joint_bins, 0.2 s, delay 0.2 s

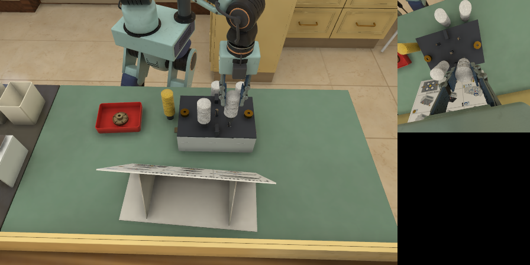R joints -22 42 60 84 -37 75 63, 306 466 236, 0 0 -100, -37 93 0, 39. Torso joints 349. Camera 838 583 858, -51 -22 -83, -39 92 0

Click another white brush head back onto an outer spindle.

127 129 126 131 127 124 129 51 128
